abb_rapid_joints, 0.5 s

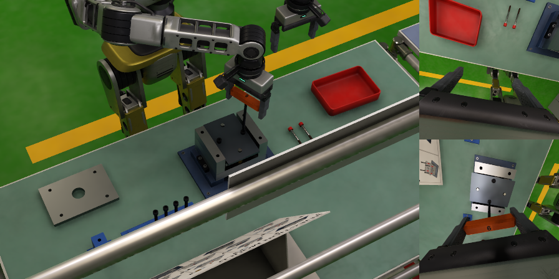R joints 121 8 -115 70 -54 84 126, 496 -26 1151, 0 0 -100, -96 -29 0, 89. L joints 121 57 -104 117 -70 93 -127, 371 224 1131, 0 0 -100, -11 -99 0, 110. Torso joints 475. Base. Camera 1295 -699 2374, -49 35 -80, 56 83 2
T_ROB_R: MoveAbsJ [121.2,8.1,-114.8,69.7,-54.3,84.3,125.9], vmax, fine, tool0;
T_ROB_R: g_MoveTo 89.4;
T_ROB_L: MoveAbsJ [120.5,56.7,-103.7,117.2,-69.9,93.3,-127.1], vmax, fine, tool0;
T_ROB_L: g_MoveTo 109.8;
Set_torso [475.3];
Set_base [0.0,0.0,0.0];

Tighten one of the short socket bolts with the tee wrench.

T_ROB_R: MoveAbsJ [123.1,7.2,-117.9,69.5,-51.4,82.8,144.3], vmax, fine, tool0;
T_ROB_R: g_MoveTo 79.4;
T_ROB_L: g_MoveTo 110.0;
